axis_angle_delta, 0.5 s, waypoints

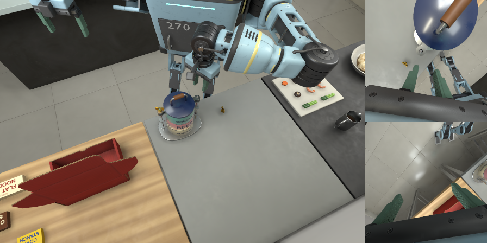R 310 -379 339, 0 1 -100, 0 100 1, 110. L 334 74 184, 0 0 -100, -52 -85 0, 33. Base. Camera 837 105 817, -47 -9 -88, -18 98 -1

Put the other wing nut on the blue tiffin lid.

right position: 0.0 0.0 0.0; rotation: -0.99 -0.12 -0.05 0.1
left position: -1.8 9.4 -9.1; rotation: 0.00 0.01 1.00 52.0
base: 0.0 0.0 0.0
